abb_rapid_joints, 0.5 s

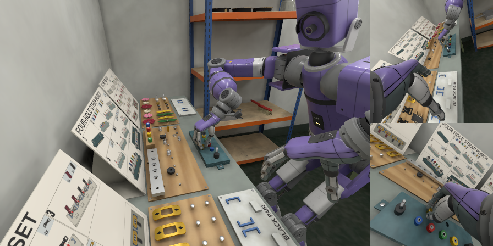R joints 117 44 -104 128 -145 77 -85, 488 -89 33, 7 4 -100, 100 1 7, 4, tips 14 37 124, 24 57 126, 6 54 125, -10 43 55. L joints 14 86 34 117 112 -73 -28, 411 315 186, 0 -1 -100, -59 81 -1, 96, tips 15 12 123, 21 -106 124, 4 -106 125, -13 -107 122. Torso joints 352. Base. Camera 696 554 478, -18 -88 -45, -98 21 -3
T_ROB_R: MoveAbsJ [117.3,44.3,-103.9,128.3,-145.4,76.6,-85.1], vmax, fine, tool0;
T_ROB_R: g_MoveTo 3.9;
T_ROB_R: Set_thumb [14.4,36.9,124.4];
T_ROB_R: Set_index [24.2,57.2,126.2];
T_ROB_R: Set_middle [5.7,54.3,124.8];
T_ROB_R: Set_ring [-10.0,43.5,55.3];
T_ROB_L: MoveAbsJ [13.9,86.1,34.4,117.3,111.5,-73.0,-27.7], vmax, fine, tool0;
T_ROB_L: g_MoveTo 96.0;
T_ROB_L: Set_thumb [15.0,12.0,123.1];
T_ROB_L: Set_index [21.1,-105.7,124.2];
T_ROB_L: Set_middle [4.0,-106.2,125.3];
T_ROB_L: Set_ring [-12.6,-106.9,121.5];
Set_torso [351.7];
Set_base [0.0,0.0,0.0];

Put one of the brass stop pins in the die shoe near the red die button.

T_ROB_R: MoveAbsJ [117.2,44.3,-104.0,128.2,-145.4,76.5,-85.1], vmax, fine, tool0;
T_ROB_R: g_MoveTo 16.8;
T_ROB_R: Set_thumb [14.8,30.6,124.4];
T_ROB_R: Set_index [24.2,62.7,125.7];
T_ROB_R: Set_middle [5.7,62.1,124.7];
T_ROB_R: Set_ring [-10.0,41.0,60.3];
